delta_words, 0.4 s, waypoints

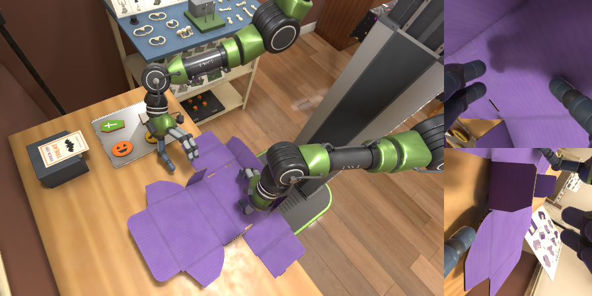R -50 619 318, 53 41 -74, 61 -79 1, 81, tips 0 -50 145, 12 48 147, -12 48 147. L 136 671 258, -20 89 40, -7 40 -91, 59, tips 0 39 145, 12 -38 146, -12 -38 146. Base. Camera 1486, 9 86 51, 99 -11 0

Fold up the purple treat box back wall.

R right 23 down 28 near 30 tipaway 0 close 1t500500500i500501500m500500500 L right 2 down 11 tipaway 1 open 27t500527498i500500500m500500500 B500500500
